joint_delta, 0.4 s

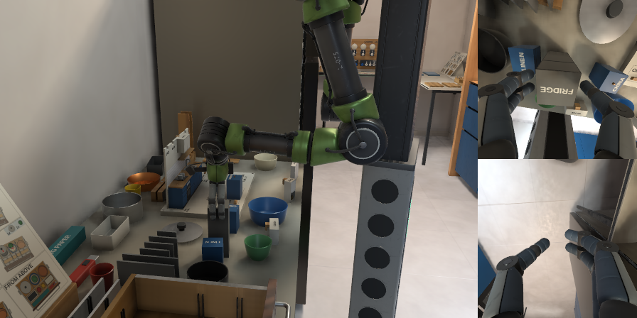R joints 78 1 99 -40 -94 -100, 92 -621 151, 0 0 -100, 96 29 0, 23, tips 0 -21 146, 12 20 147, -12 20 147. L joints 10 -29 122 39 -85 102, 301 190 141, 0 0 -100, 39 -92 0, 71, tips 0 45 145, 12 -43 147, -12 -44 146. Torso joints 838. Base. Camera -191 1126 640, 39 -86 -32, -91 -42 0

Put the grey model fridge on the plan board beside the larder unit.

R500500500500500500501t500500500i500500500m500500500 L500501480501516487499t500498500i500502500m500502500 B500500500
